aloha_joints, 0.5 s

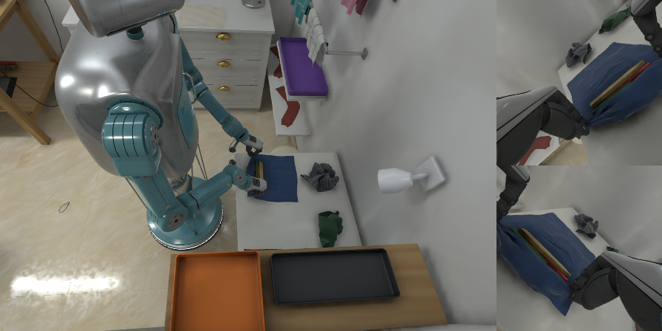R joints 5 16 -41 89 -15 -53 52, 382 -125 37, -1 0 -100, 100 0 -1, 0, tips 14 36 124, 22 47 125, 4 47 124. L joints 12 14 -53 84 -17 -58 62, 385 73 37, -1 0 -100, -100 1 1, 0, tips 13 -37 125, 17 -51 125, 5 -52 126. Torso joints 406. Base. Camera 239 -595 1079, 10 50 -86, 99 -7 8
[0.212, 0.237, -0.929, 1.466, -0.296, -1.005, 1.084, 0.00, 0.013, -0.037, 0.125, 0.017, -0.051, 0.125, 0.005, -0.052, 0.126, 0.081, 0.283, -0.721, 1.552, -0.267, -0.929, 0.906, 0.00, 0.014, 0.036, 0.124, 0.022, 0.047, 0.125, 0.004, 0.047, 0.124, 0.406, 0.000, 0.000, 0.000]

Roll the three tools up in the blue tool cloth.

[0.285, 0.225, -0.904, 1.450, -0.142, -1.065, 0.985, 0.00, 0.018, -0.064, 0.115, 0.020, -0.035, 0.119, 0.005, -0.043, 0.121, 0.169, 0.274, -0.713, 1.531, -0.121, -1.025, 0.815, 0.00, 0.017, 0.057, 0.116, 0.019, 0.034, 0.119, 0.005, 0.042, 0.121, 0.407, 0.000, 0.000, 0.000]
